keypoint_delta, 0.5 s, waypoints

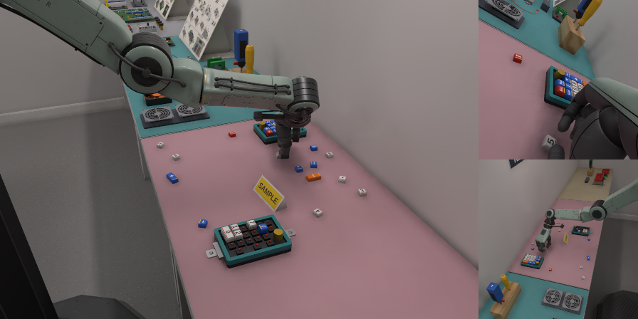R 119 585 947, 0 100 3, 0 -3 100, 11, tips 22 35 128, 23 77 131, 8 52 90, -13 48 80. Base. Camera 603, 0 54 84, 100 0 0

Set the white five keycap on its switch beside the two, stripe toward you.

R497514500501500505501500496t500501500i500496499m500500499r500500499 B500500500
